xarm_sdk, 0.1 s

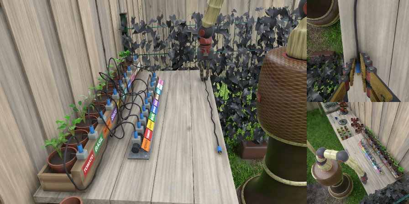R 411 -380 21, 0 -7 -100, 100 0 0, 12. Base. Camera 524 1026 579, 13 -88 -45, -99 -11 -7
arm.set_servo_cartesian([410.7, -380.4, 20.6, 180.0, 3.8, 90.1])
arm.set_gripper_position(78)
base.move(0.0, 0.0, 0.0)

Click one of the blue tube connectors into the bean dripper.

arm.set_servo_cartesian([410.3, -379.5, 21.3, 180.2, 3.8, 90.1])
arm.set_gripper_position(0)
